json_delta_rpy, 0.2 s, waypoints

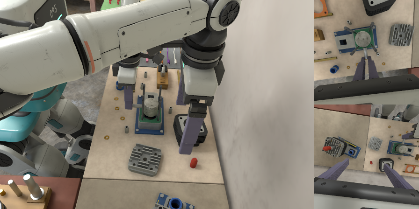R 500 -280 256, 0 0 -100, 0 100 0, 128. L 358 -65 87, 0 0 -100, 1 -100 0, 11. Base. Camera 417 -621 644, 4 71 -70, 100 2 8

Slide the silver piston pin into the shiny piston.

{"right": {"position": {"x": 0.2, "y": 0.2, "z": 0.2}}, "left": {"position": {"x": 4.1, "y": 0.1, "z": 0.0}, "grip": 0.00}}
